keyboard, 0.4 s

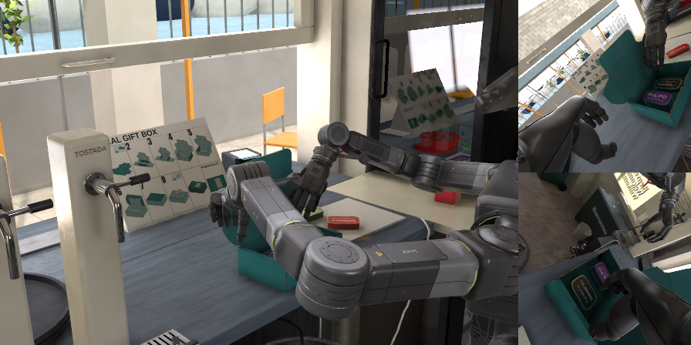R 120 608 1508, -22 97 12, -41 2 -91, 72, tips 15 4 124, 21 90 126, 4 91 125, -13 91 122, -27 92 108. L -59 526 1220, -8 97 25, 31 26 -91, 41, tips 15 -18 124, 21 -75 125, 4 -75 125, -13 -75 122, -28 -78 109. Base. Camera 729, -1 31 95, 100 2 0

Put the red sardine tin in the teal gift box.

R> d57 f1 w80 q10 L> x1
